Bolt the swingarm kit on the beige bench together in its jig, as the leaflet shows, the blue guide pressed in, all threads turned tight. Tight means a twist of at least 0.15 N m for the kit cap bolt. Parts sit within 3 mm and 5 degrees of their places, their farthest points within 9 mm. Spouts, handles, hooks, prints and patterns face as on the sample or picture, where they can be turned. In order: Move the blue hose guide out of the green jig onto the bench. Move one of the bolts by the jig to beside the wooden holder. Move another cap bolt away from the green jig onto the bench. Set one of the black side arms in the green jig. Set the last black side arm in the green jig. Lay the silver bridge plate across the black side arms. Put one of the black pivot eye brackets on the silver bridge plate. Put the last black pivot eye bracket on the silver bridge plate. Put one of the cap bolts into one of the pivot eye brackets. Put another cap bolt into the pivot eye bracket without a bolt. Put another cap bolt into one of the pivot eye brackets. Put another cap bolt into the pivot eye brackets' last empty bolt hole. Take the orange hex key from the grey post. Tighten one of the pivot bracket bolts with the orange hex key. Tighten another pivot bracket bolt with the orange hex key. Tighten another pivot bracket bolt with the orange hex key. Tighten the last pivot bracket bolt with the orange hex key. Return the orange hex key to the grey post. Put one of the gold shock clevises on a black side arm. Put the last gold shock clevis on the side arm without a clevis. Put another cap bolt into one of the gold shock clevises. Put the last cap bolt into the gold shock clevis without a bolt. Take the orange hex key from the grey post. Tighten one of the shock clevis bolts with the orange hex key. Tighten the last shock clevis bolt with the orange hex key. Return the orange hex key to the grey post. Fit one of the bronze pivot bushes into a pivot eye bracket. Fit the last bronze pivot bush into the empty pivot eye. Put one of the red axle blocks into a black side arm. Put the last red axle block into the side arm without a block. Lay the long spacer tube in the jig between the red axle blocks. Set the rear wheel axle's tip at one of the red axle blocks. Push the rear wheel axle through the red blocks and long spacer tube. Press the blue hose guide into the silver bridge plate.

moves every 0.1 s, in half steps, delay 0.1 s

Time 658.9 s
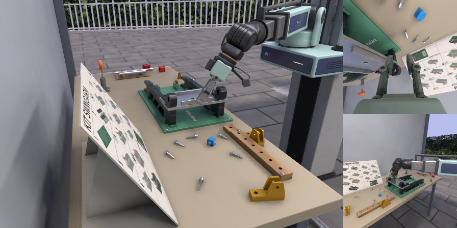C525 R525578446445583487491479403034e572529473

R491534466521468527500
R491540466521470527500
R490548462519474524500
R488558461517480520500
R490554470510488513500
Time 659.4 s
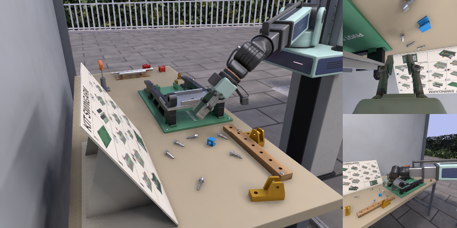C525 R523587438433573486516496401034e576540467

R493544482
R497526494
R499512499
hold
hold
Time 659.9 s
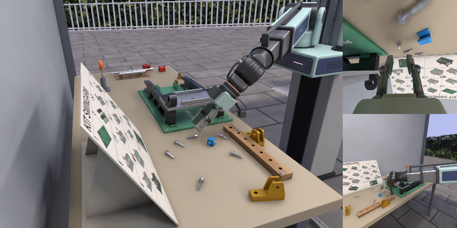C525 R522594435431570486520500402034e576549463

hold
R499514501500500500491
R497526503500498500500
R499538501
R499538501
R500534500
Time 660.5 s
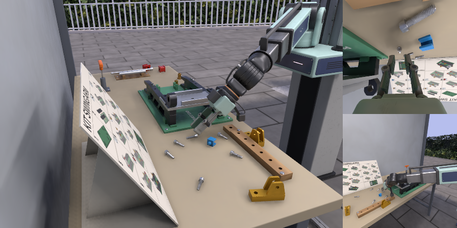C525 R521598435431570485521500402025e575552463

R500528500
hold
hold
hold
hold
R500500500501500499475
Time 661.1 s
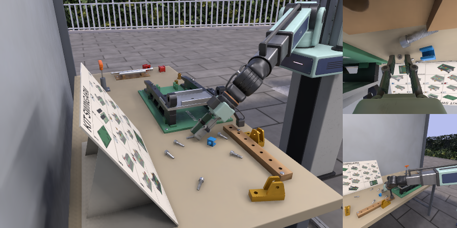C525 R521603435431571485521500402025e575556463

hold
R500500500500500500500
hold
hold
hold
R500490500
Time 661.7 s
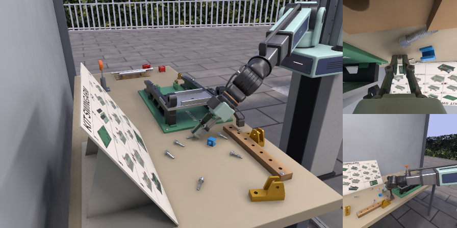C525 R521603435431571485521500402012e575556463

R501470501
R501444507497502494500
R500418517491506483500
R497408525486508475500
R492414531480512466500
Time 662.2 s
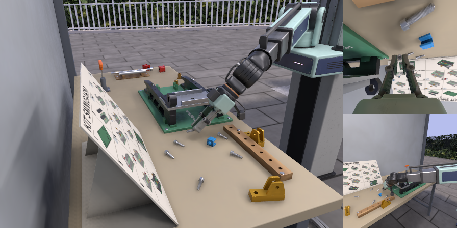C525 R522595437433573485519498402012e574549465

R489430534480514463500
R488442535480516461500
R486450537481516459500
R486454537481516459500
R483458537484516459500
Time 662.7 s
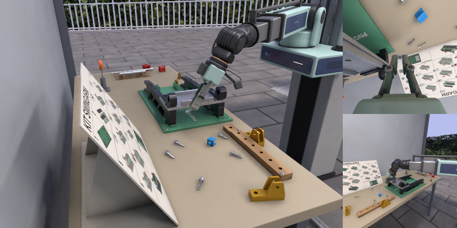C525 R520579444453586479506479402012e564529474

R482462536484516459500
R482466536485518458500
R482468536487518459500
R482470536488518458500
R481472537491518458500
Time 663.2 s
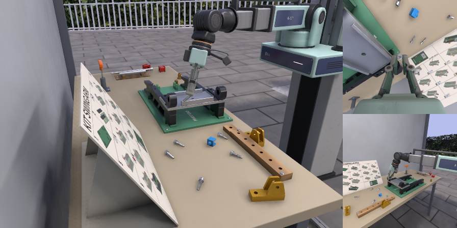C525 R516571452478594472485469406012e548519483

R481474537490518456500
R479476538493518456500
R478476537493518456500
R475478537495518456500
R475482537495518456500
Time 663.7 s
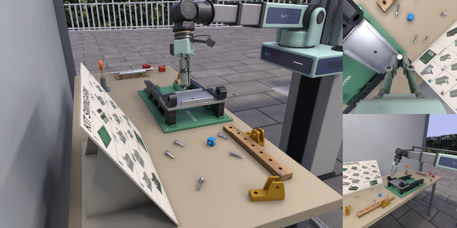C525 R512565460504594466463470412012e531514492

R473484538498518456500
R469488540498518456500
R466492540500516455500
R459500541500516455500
R449510543502516455500
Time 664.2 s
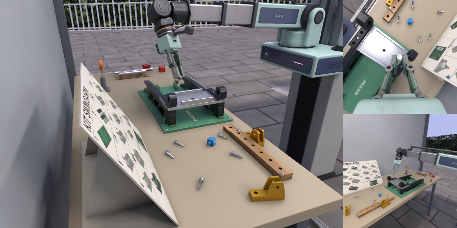C525 R506562468530587462443484419012e512514501

R440528539503512463500
R434550527501508476500
R442560516501504487500
R460556506
R479538502
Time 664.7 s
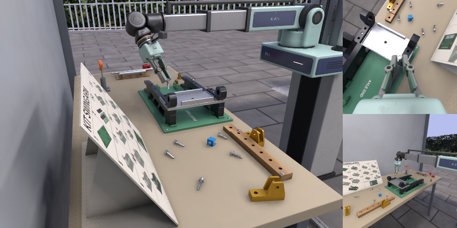C525 R494569476547578459435500424012e490524507

hold
hold
hold
R501500499
hold
hold
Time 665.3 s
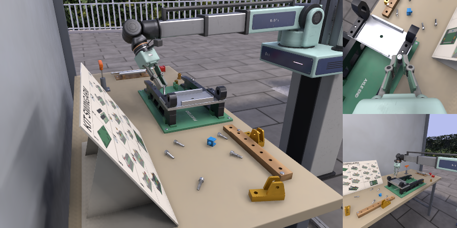C525 R491573476547578459434500425012e488528507

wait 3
R501504499
R501510499
R501512499
R500512500
hold
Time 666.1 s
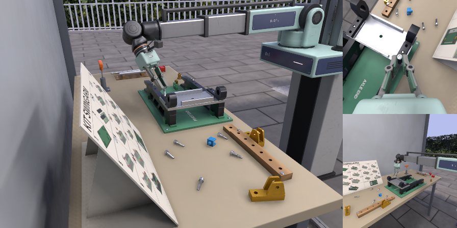C525 R491575476548578459434500424012e488530507

R500506500
hold
hold
hold
R500508500
R500514500
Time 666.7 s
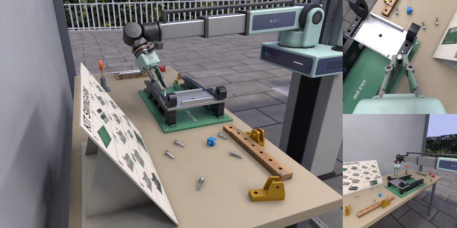C525 R491576476547578459434500424012e488531507

R500520500
R500520500
R500514500
hold
hold
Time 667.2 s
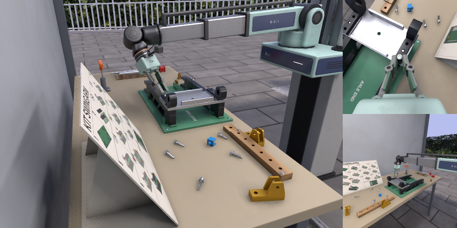C525 R491579476547578459434500425012e488534507

hold
R500500500500500500512
hold
hold
hold
R500490500
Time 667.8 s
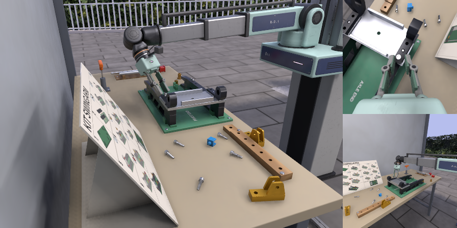C525 R491580476547578459434500425024e488534507

R500470500
R510450498501504499500
R525438497507512496500
R540440494513520490500
R544452487517528483500
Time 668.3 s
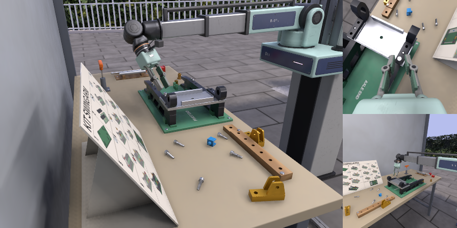C525 R493573476547578459433502426024e490528507

R539468483520532480500
R534482477521536479500
R531488474522536480500
R529492473521536479500
R527494473521534479500
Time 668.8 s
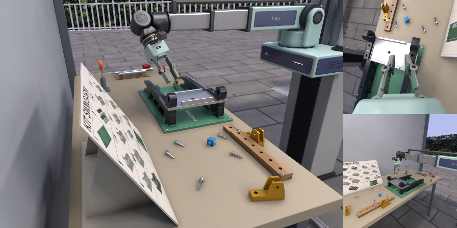C525 R501565472548578459419521446024e497522504

R524496473521536479500
R525498471522536480500
R525500471522536480500
R525502471522534480500
R522504472521534479500
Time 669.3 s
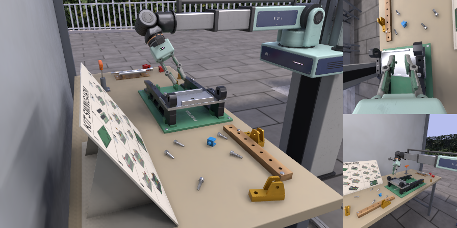C525 R507565465549577458413541474024e502521499

R522504472521534479500
R522506472522536480500
R522506472522536480500
R521506470522534480500
R521506470521534479500
